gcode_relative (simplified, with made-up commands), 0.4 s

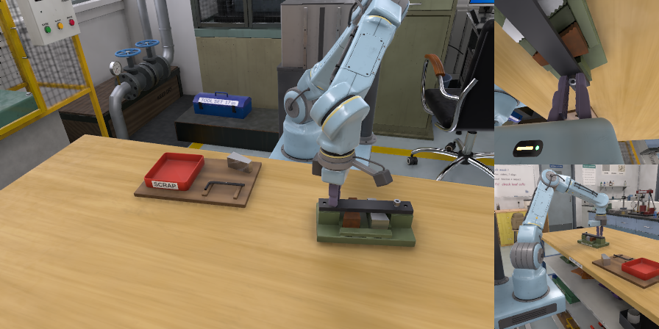R 543 161 80, 0 1 -100, 99 -10 -1, 11. Camera 1150 225 549, -78 -32 -53, -34 94 -7

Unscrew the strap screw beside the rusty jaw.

G91 G1 X-2.6 Y4.2 Z0.2 A-0.1 B-0.6 C51.1 S0.0
